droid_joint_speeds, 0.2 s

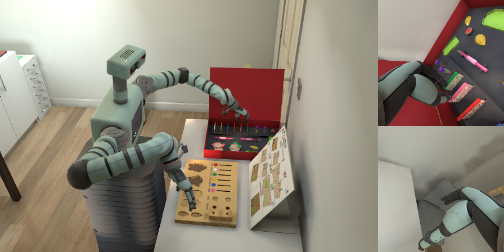R joints 97 115 -72 120 -137 109 -138, 400 -472 349, 0 0 -100, 64 -77 0, 81, tips 13 -10 103, 18 89 104, 3 90 105. L joints 56 69 -57 90 66 -66 60, 592 370 84, 0 17 -98, -100 0 0, 13, tips 13 -27 104, 18 -52 105, 4 -52 105. Torso joints 245. Base. Camera 562 -1288 1266, -13 80 -59, 99 14 -4

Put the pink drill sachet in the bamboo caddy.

[0.00, 0.00, 0.00, 0.00, 0.00, 0.00, 0.00, 0.00, 0.000, 0.000, 0.000, 0.000, 0.000, 0.000, 0.000, 0.000, 0.000, -0.12, -0.09, -0.02, -0.07, -0.19, 0.14, 0.02, 0.84, 0.000, 0.000, 0.000, 0.000, 0.000, 0.000, 0.000, 0.000, 0.000, 0.000, 0.000, 0.000, 0.00]
